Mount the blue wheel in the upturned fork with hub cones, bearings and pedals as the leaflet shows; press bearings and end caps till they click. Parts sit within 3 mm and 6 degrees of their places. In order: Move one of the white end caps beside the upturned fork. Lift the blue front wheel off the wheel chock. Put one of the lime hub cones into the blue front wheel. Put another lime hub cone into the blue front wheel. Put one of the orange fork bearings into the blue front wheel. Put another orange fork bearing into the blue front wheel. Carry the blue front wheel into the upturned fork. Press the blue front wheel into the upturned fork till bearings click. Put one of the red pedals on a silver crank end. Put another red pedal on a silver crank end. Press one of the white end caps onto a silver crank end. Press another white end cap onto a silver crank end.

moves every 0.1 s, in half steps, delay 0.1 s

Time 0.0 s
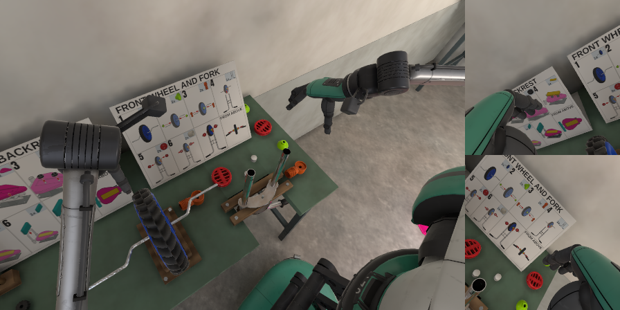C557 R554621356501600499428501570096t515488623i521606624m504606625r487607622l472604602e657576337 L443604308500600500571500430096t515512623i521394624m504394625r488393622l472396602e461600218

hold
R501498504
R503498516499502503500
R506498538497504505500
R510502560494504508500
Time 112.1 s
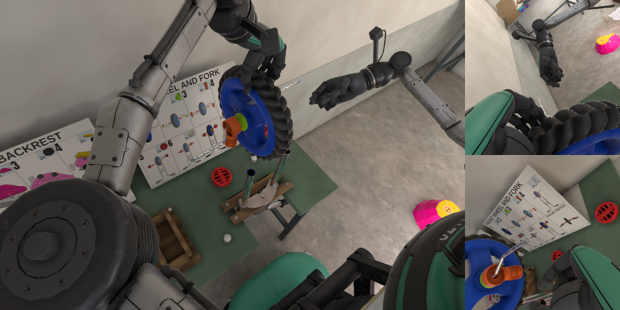C557 R562617367431505428448565555008t515530625i515564626m506544575r490540566l479539560e652611315 L517588349498600500417499444044t516483624i521425626m505424625r488425622l472429609e470550259

R556502521528478503500 L528530465499504498500e491514486
R550510517528478503500 L520526472497504499500e491510486
R546510516528476503500 L512512485e496502493
R540508518528476503500 L504500494
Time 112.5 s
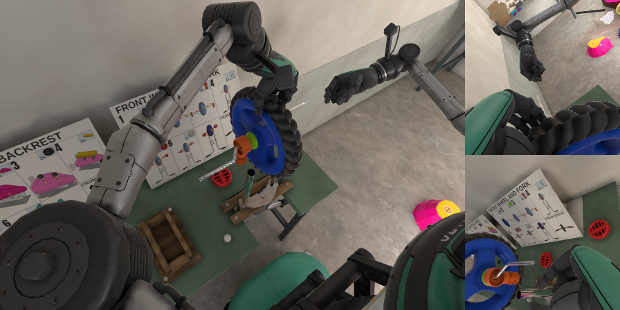C557 R574619371443518420436552557008t515530625i515564626m506544575r490540566l479539560e653607319 L523595342499600498415498447044t516483624i521425626m505424625r488425622l472429609e468554256

R533504516528478503500
R527504512528478503500
R520502510528478503500
R516500509528478503500
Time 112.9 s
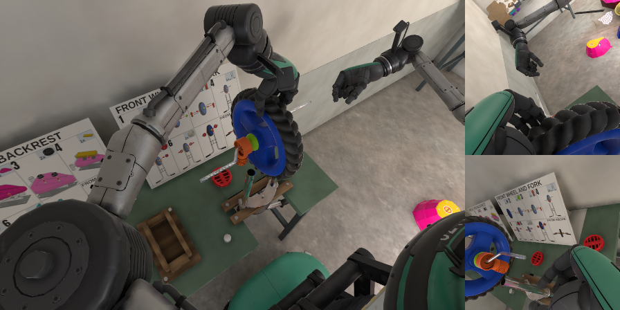C557 R581621375456533416425538554008t515530625i515564626m506544575r490540566l479539560e652604324 L523596342499600498415498447044t515483624i521425626m505424625r488425622l472429609e468554256

R511500509522482503500
R506498506515488501500
R501498502509494501500
R500498500
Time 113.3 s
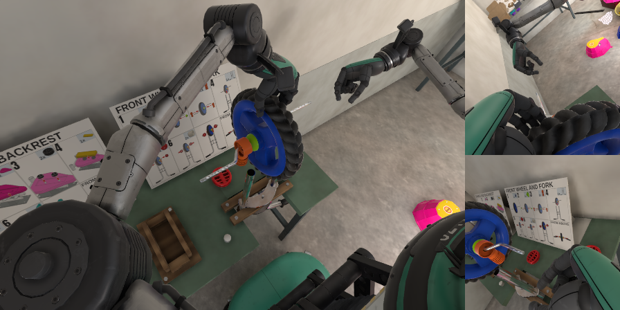C557 R583622377465544417418529550008t515530625i515564626m506544575r490540566l479539560e651602327 L523596342499600498415498447044t515483624i521425626m505424625r488425622l472429609e468554256

hold
hold
hold
hold
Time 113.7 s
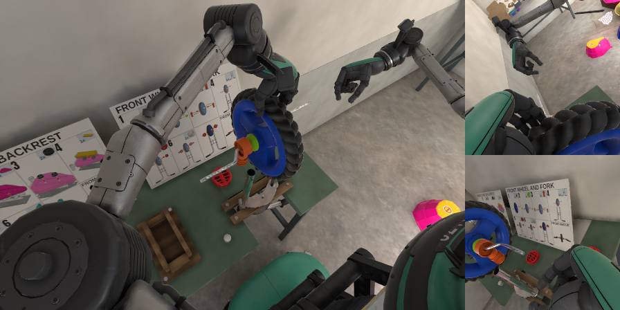C557 R583622377465544418418528550008t515530625i515564626m506544575r490540566l479539560e651602327 L523596342499600498415498447044t515483624i521425626m505424625r488425622l472429609e468554256

L501496502
hold
L502496499
hold
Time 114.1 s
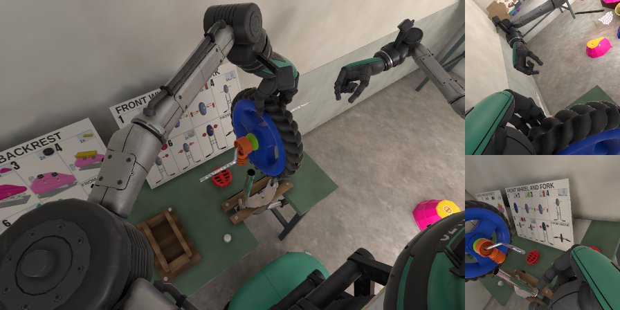C557 R583622377465544418418528550008t515530625i515564626m506544575r490540566l479539560e651602327 L523596342499600498415498447044t515483624i521425626m505424625r488425622l472429609e468554257

hold
R499500498493506498500t500498500i500502500
R497504497487512498500t500493500i500506500
R495506497480518498500
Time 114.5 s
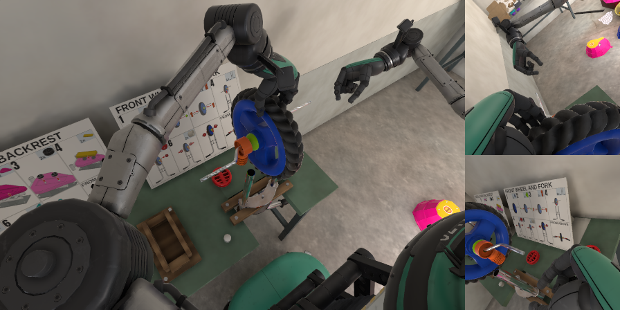C557 R583622376462541417421531552011t515528625i515565626m506544575r490540566l479539560e651602326 L523596342499600498415498447044t515483624i521425626m505424625r488425622l472429609e468554257

R492506496475522500500
R492506496472524499500
R492506494472524499500
R492506496472524499500
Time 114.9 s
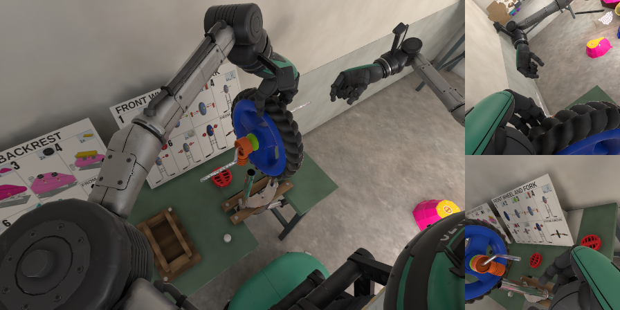C557 R581623376450528418429542557018t515524625i515569626m506544575r490540566l479539560e652604324 L523596342499600498415498447044t515483624i521425626m505424625r488425622l472429609e468554257

R492508494472524499500
R492508494474524498500
R492506494474524498500
R492506494473524501500
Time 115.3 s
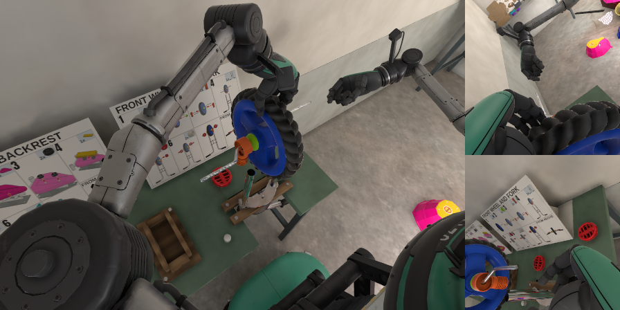C557 R579624375436513424440554559018t515524625i515570626m506544575r490540566l479539560e654607319 L523596342499600498415498447044t515483624i521425626m505424625r488425622l472429609e468554257

R492506494473524501500
R492508494472524499500
R491506492474524498500
R491506492474524498500
